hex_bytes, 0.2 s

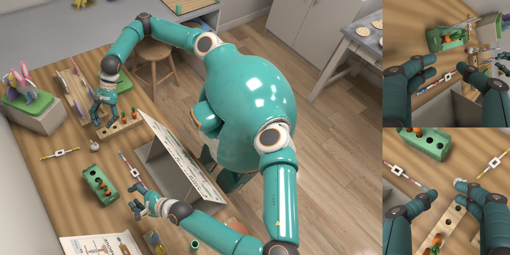R -282 939 675, -17 84 -52, -96 -2 28, 26, tips 0 -22 145, 12 21 147, -12 21 147. L -132 965 382, -70 58 43, -22 -74 63, 30, tips 0 24 146, 12 -23 146, -12 -23 146. Base. Camera 1899, 6 81 58, 100 -7 0

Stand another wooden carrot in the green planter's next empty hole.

60B7AA6AE8288317E3CC4800800800800800800800800800800800800800800800C25800800800800800800800800800800800800
